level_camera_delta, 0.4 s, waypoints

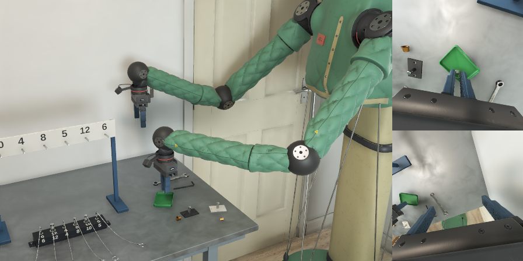R -232 665 1815, 0 100 0, -33 0 94, 110. L -108 844 1541, 1 100 -1, -51 1 86, 13. Camera 901, 0 36 93, 100 -1 0

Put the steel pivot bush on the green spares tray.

R501500500500500500500 L491519503500499501496
